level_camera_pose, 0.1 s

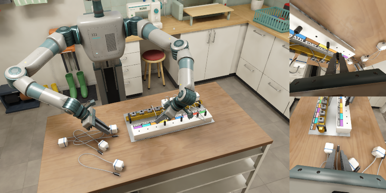R -260 888 829, 56 82 9, 16 0 -99, 20. L 31 841 849, -54 81 24, -42 -2 -91, 12. Base. Camera 949, -3 62 79, 100 5 0
R435722457556582509516500401020 L508710462446581524458498409012 B500500500

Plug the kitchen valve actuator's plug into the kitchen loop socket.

L508715462446581523458498409000
